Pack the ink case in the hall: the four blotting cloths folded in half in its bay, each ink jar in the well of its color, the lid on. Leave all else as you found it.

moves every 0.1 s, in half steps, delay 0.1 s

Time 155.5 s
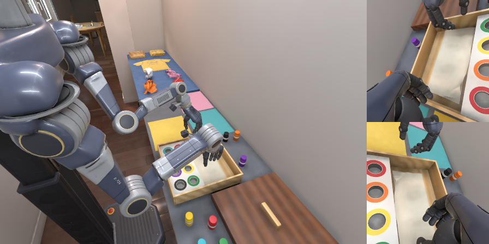C538 R521657374493598484540517590029t515524624i521569626m504569625r488570621l472571609e456626318 L504657428484598507410483540029t515475624i521431625m504431625r488431622l472428609e434611387

B500560500
B500563500
B500565500
B500564500
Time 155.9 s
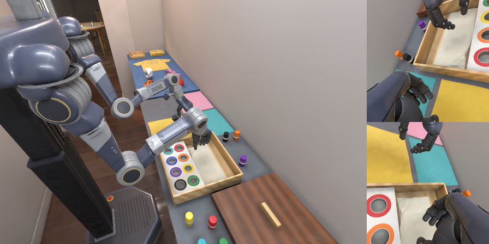C538 R512657396493598484540517590029t515524624i521569626m504569625r488570621l472571609e448626337 L495657450484598507410483540029t515475624i521431625m504431625r488431622l472428609e427611405

B500561500
B500556500
B500550500
B500541500
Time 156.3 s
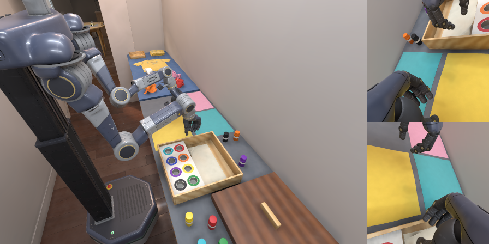C538 R502656421493598484540518590029t515524624i521569626m504569625r488570621l472571609e438626362 L485657475484599507410483540029t515475624i521431625m504431625r488431622l472428609e417611430

B500531500
L501498494 B500521500
B500510500
hold
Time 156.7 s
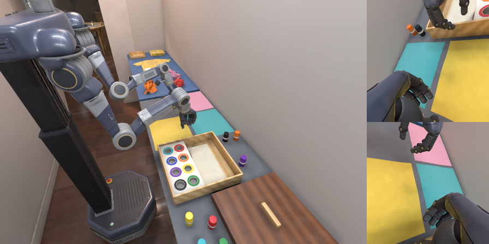C538 R498656433493598484540518590029t515524624i521569626m504569625r488570621l472571609e433626375 L481657487484599507410483540029t515475624i521431625m504431625r488431622l472428609e412611444

hold
hold
hold
hold
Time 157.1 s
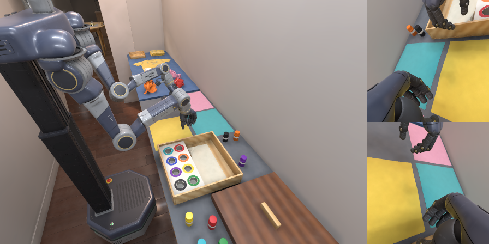C538 R498657432493598484540517590029t515524624i521569626m504569625r488570621l472571609e433626376 L481656485484598508410483540029t515475624i521431625m504431625r488431622l472428609e412611444

hold
hold
hold
hold
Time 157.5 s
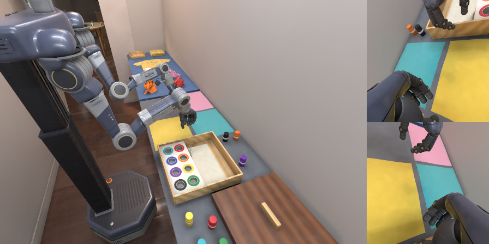C538 R498657432493598484540517590029t515524624i521569626m504569625r488570621l472571609e433626376 L481657486484598507410483540029t515475624i521431625m504431625r488431622l472428609e411611444

L498498502
L496498515504498499500
L494496529508496499500e496510517
L490494544510492499500e492518525
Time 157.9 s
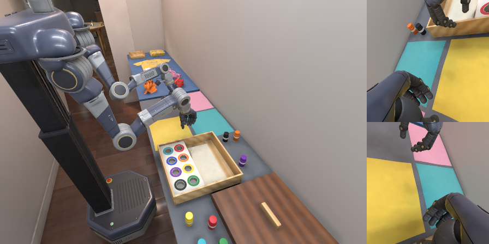C538 R498657432493598484540517590029t515524624i521569626m504569625r488570621l472571609e433626376 L481656488484598509409482538029t515475624i521431625m504431625r488431622l472428609e412611445

L486492557514490498500e488522532
L483490567516490496500e483524539
L480490572518488495500e478528544
L474490574522488497500e470530547
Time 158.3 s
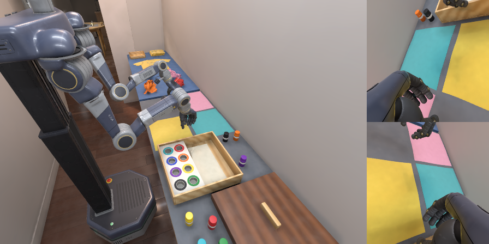C538 R498656432493598484540517590029t515524624i521569626m504569625r488570621l472571609e433626376 L478655501485597518407480530029t515475624i521431625m504431625r488431622l472428609e409616451

L468492571522488499500e463532550
L463494564520490497500e455532551
L457498553520492497500e444530548
L453504539518494499500e438528543
